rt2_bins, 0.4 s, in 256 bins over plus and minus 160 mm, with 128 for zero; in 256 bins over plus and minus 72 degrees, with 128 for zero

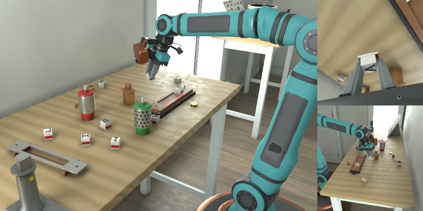R 582 -35 99, 34 8 -94, -86 43 -28, 26. Camera -145 943 518, 52 -74 -42, -82 -58 2

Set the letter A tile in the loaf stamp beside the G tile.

0 63 115 112 148 134 166 208
